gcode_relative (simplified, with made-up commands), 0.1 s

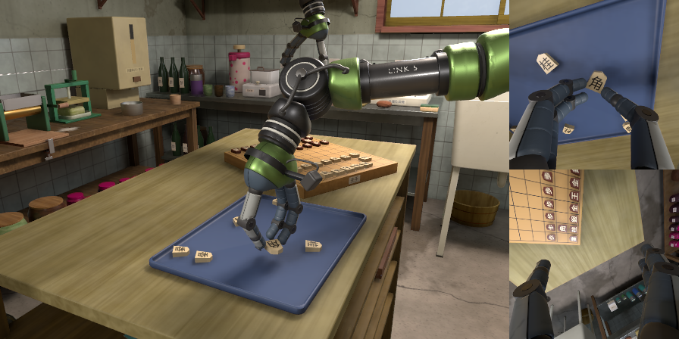R 744 -199 250, 26 0 -96, 96 -11 26, 126, tips 0 -75 146, 12 74 147, -12 74 147. L 424 430 44, 3 0 -100, 17 99 1, 19, tips 0 19 145, 12 -19 146, -12 -16 146. Base. Camera 81 911 349, 58 -75 -31, -79 -61 -1

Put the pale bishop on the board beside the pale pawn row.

T2 G91 G1 X5.2 Y-14.0 Z1.8 A0.2 B-1.0 C7.8 S15.5
